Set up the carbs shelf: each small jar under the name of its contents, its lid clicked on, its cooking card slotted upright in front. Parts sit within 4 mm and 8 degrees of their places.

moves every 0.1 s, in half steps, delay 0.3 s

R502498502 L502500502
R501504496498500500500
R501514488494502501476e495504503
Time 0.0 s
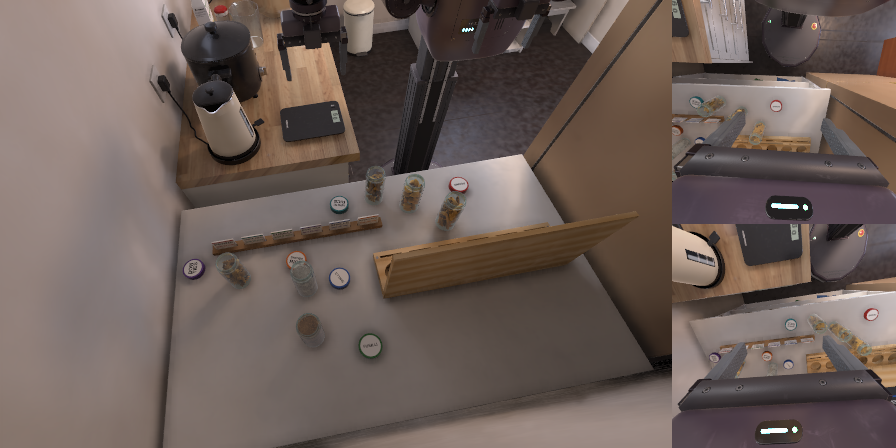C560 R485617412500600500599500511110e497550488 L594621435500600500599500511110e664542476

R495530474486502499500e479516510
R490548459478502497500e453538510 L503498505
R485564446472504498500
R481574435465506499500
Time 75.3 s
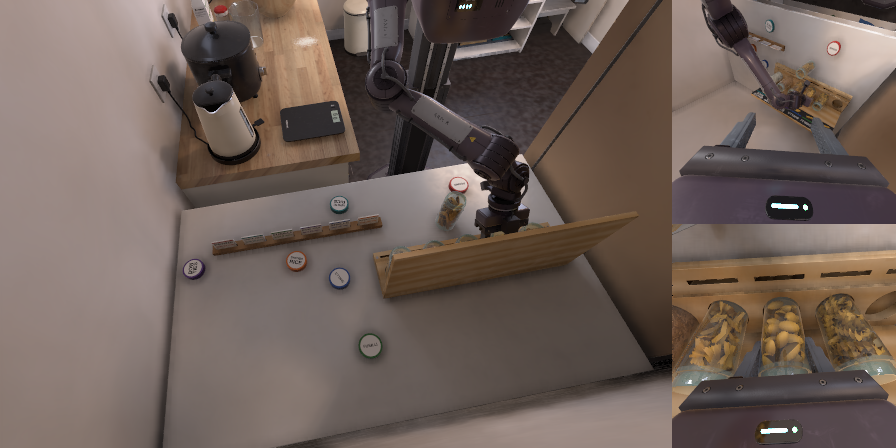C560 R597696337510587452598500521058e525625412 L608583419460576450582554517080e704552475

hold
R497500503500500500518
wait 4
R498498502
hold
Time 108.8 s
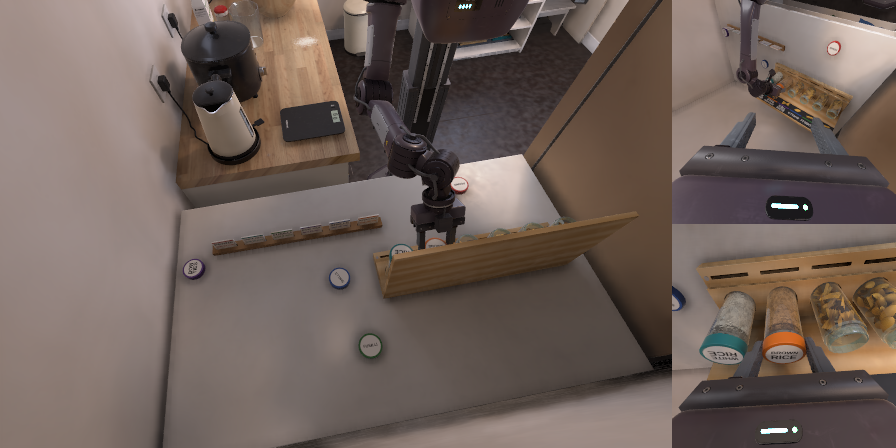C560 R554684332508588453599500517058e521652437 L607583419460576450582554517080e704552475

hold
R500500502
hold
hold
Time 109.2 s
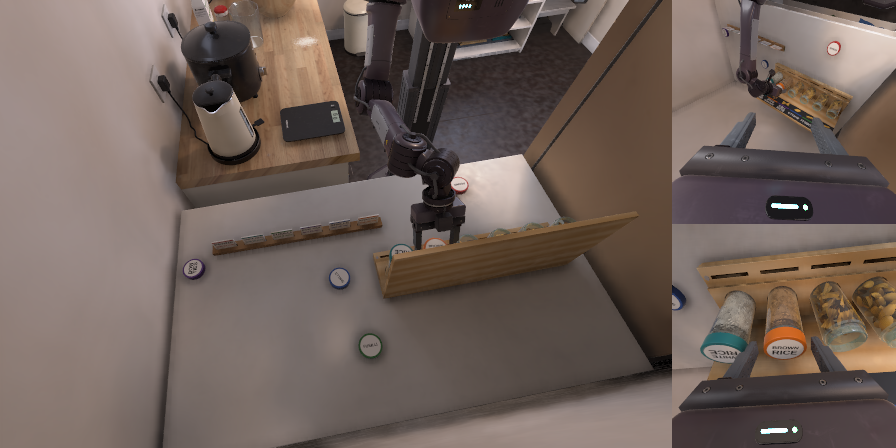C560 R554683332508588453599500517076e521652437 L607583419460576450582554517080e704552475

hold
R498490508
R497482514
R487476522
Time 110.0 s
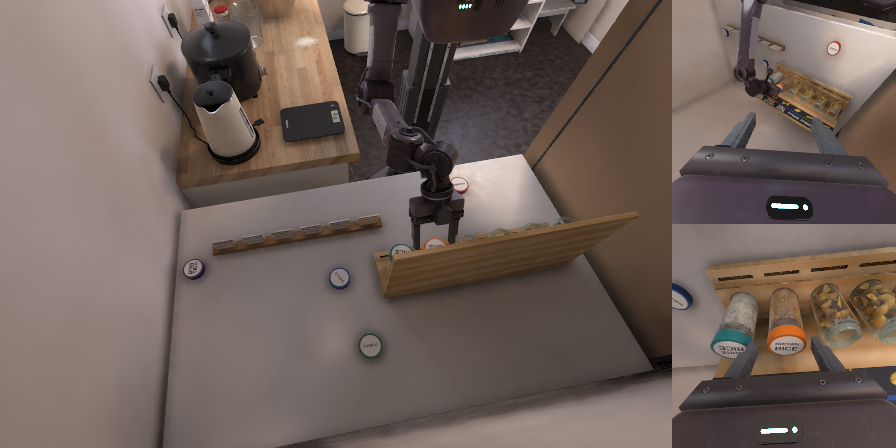C560 R552679336508588453599500517076e523653438 L607583419460576450582554517080e704552475

R404518527e491512523
R399532515e471508520
R403540504
R406548490
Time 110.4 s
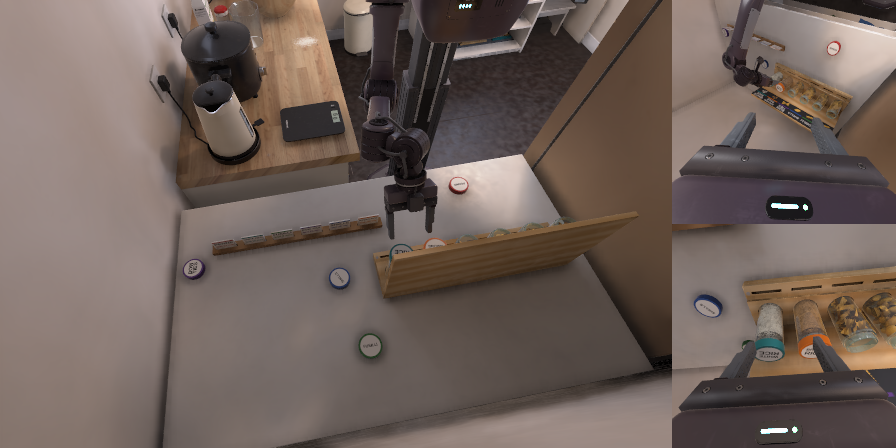C560 R536678343508588453599500517082e526657443 L608583419460576450582554517080e704552475

R408552482
R411554475
R418554472
R430548475
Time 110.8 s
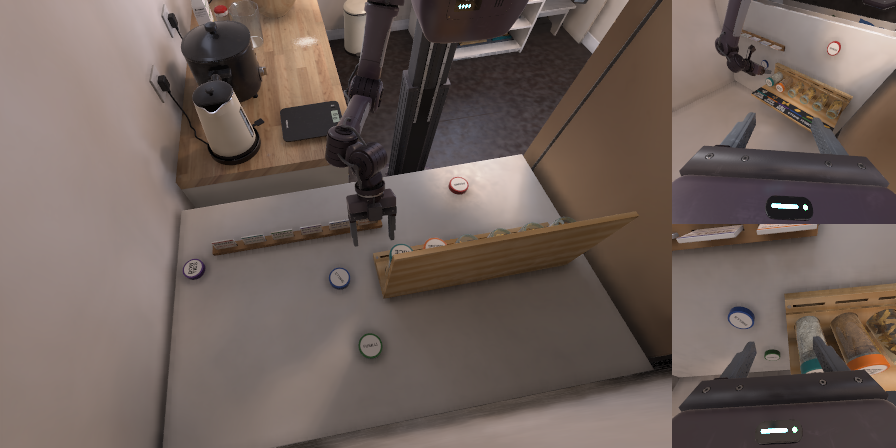C560 R515688342508588454599500517082e516658447 L607583419460576450582554517080e704552475

R443540478
R461528483
R475516491
R490506498
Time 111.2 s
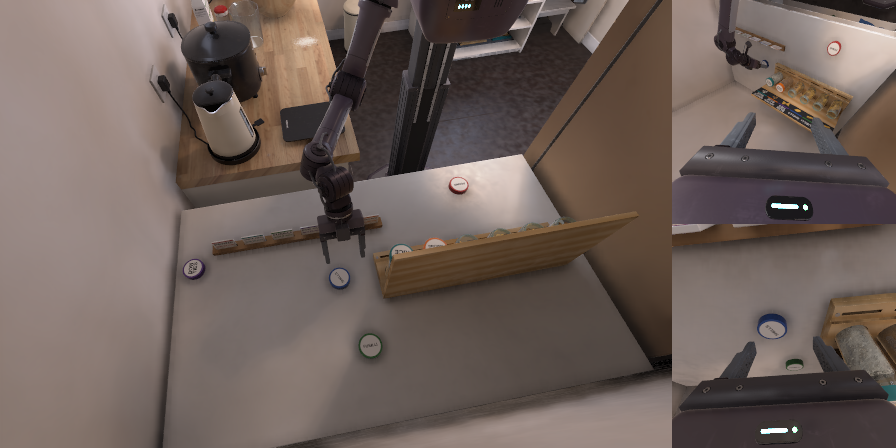C560 R497700335508588454599500517082e503653446 L607583419460576450582554517080e704552475

hold
hold
hold
hold
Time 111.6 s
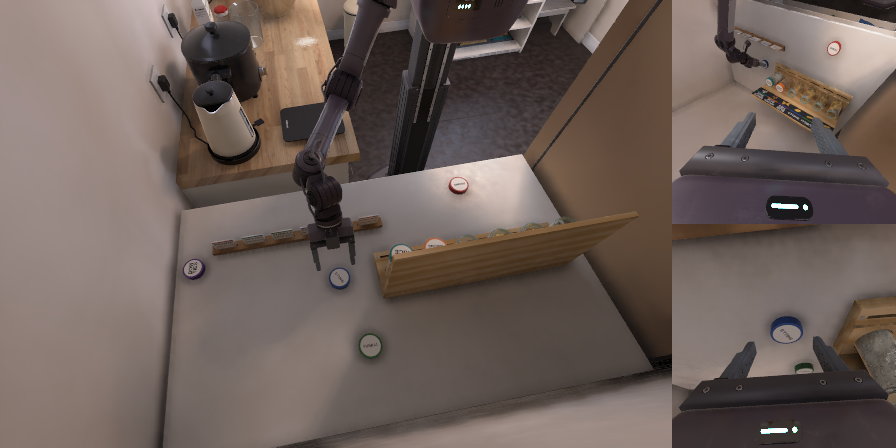C560 R492704333508588454599500517082e500650443 L607583419460576450582554517080e704552475

hold
hold
R504498501
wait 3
R504510499
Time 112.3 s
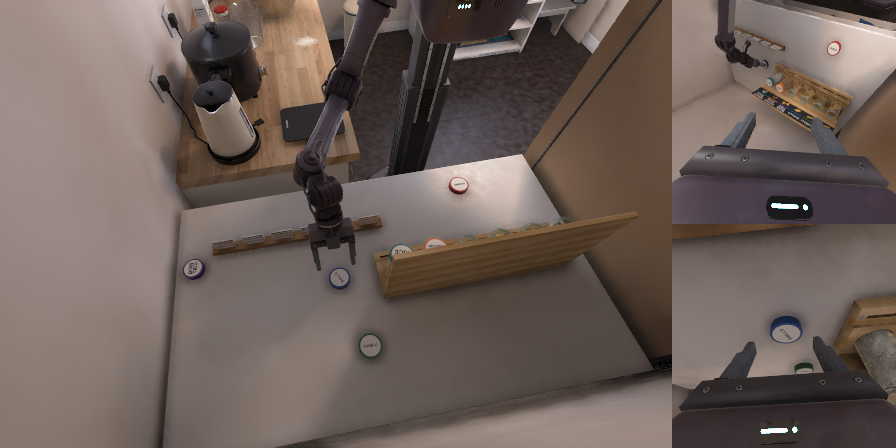C560 R493704333508588454599500517082e500650443 L607583419460576450582554517080e704552475

R506526491
R508540483
R507546477500502500493
R506534483
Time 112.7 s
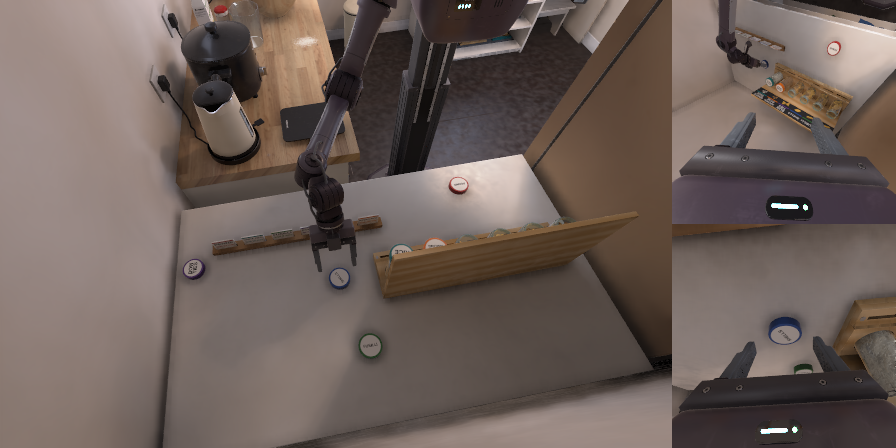C560 R493706332508588454599500517082e501650443 L607583419460576450582554517080e704552475

R504518493
R502506500
hold
hold
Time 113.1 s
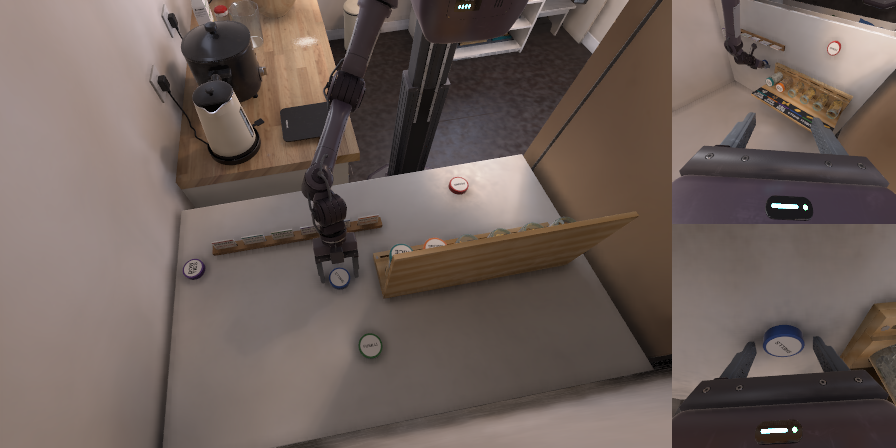C560 R495714328508588454599500516082e502648438 L607583418460576450582554517080e704552475

R500498502500500500473
hold
hold
hold
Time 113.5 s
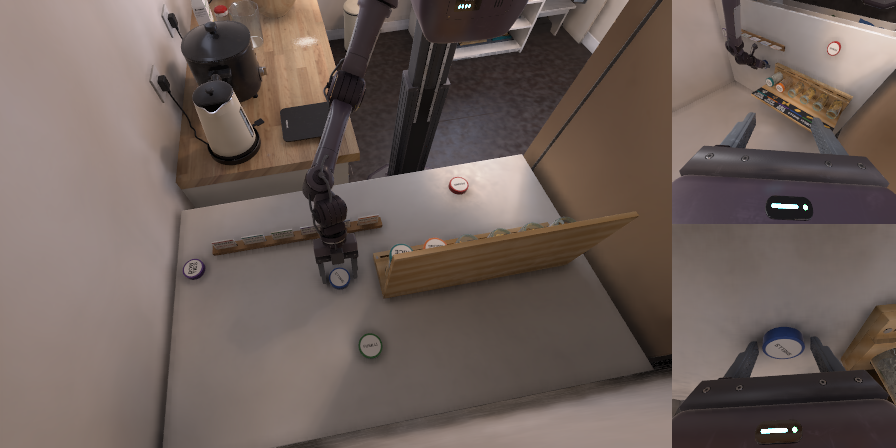C560 R495715328507588454599500516068e502648438 L607583419460576450582554517080e704552475

hold
hold
R505490505
R510480508
R526470522
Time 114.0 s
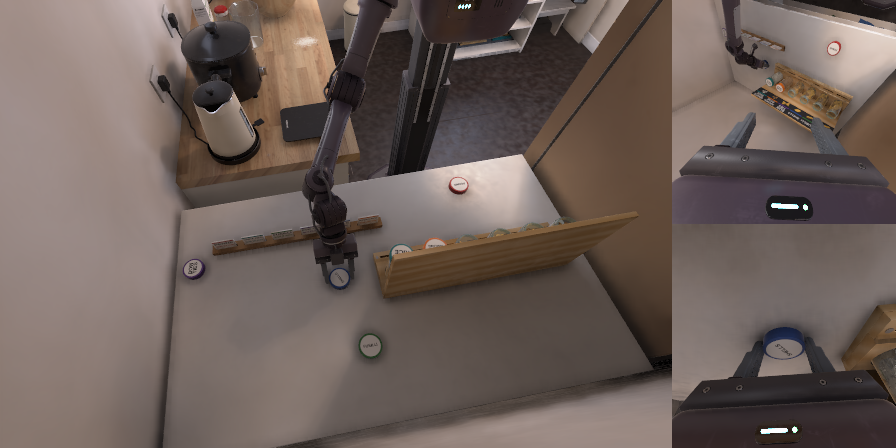C560 R494715328508588454599500516058e502647438 L607583419460576450582554517080e704552475

R541462537
R561454552
R573452559
R580452556
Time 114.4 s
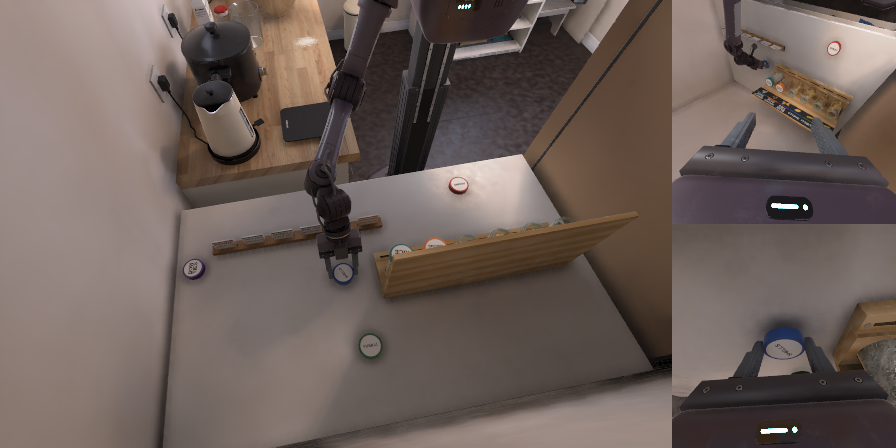C560 R498710331507588454599500516058e502650441 L607583419460577450582554517080e704552475

R583450550
R587448545
R588446539
R591446534500498500500
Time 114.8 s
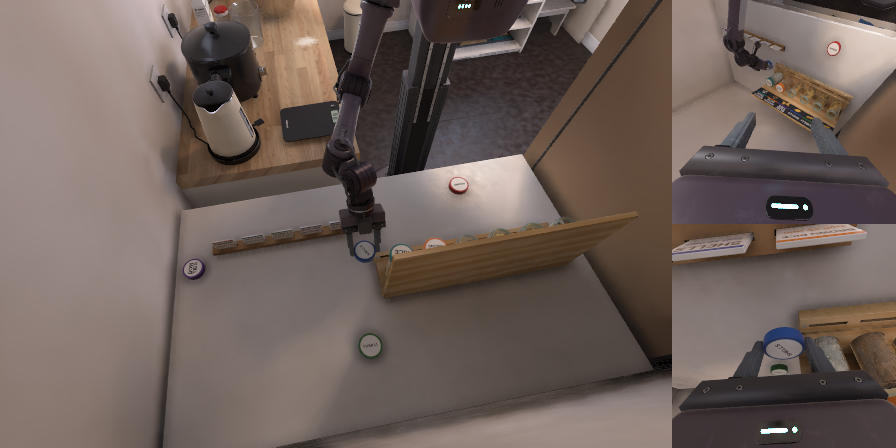C560 R512701341507588453599500516058e508658452 L607583419460576450582554517080e704552475

R593446526
R596448518
R598450511
R598454502
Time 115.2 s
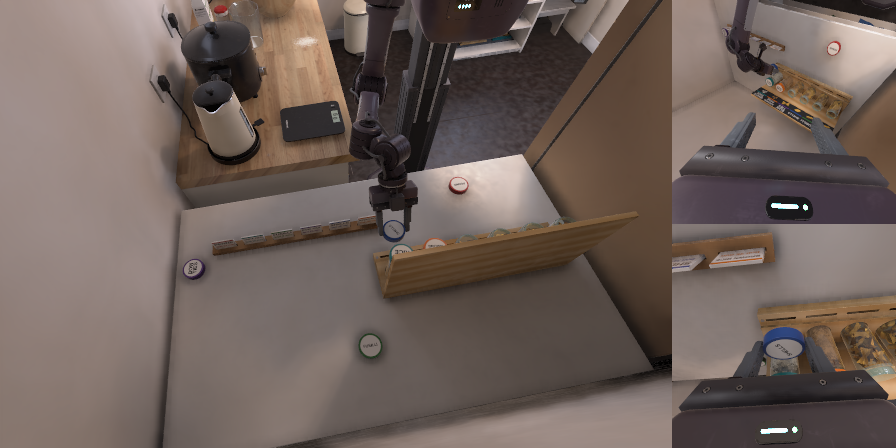C560 R534688351507588453599500516058e520662457 L607583419460576450582554517080e704552474

R599460497
R601470489
R600478480
R600486474
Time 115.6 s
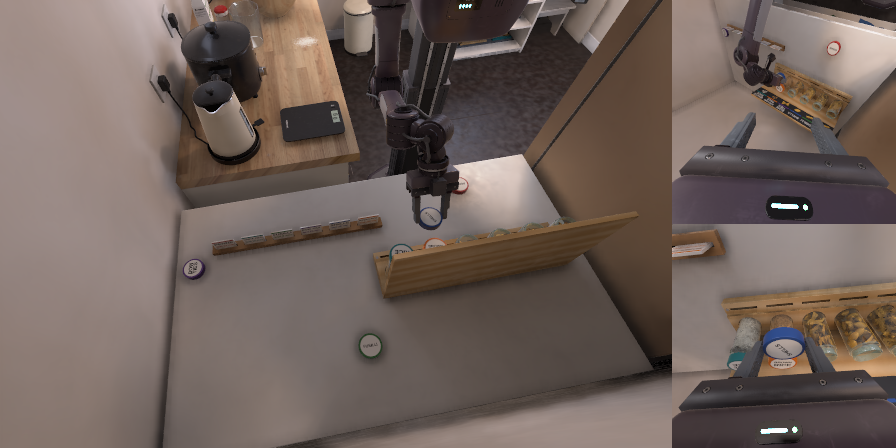C560 R556678353507588453599501516058e532662454 L608583419460576450582554517080e704552474

R598494470500498498500
R591504466
R583510467
R561510474
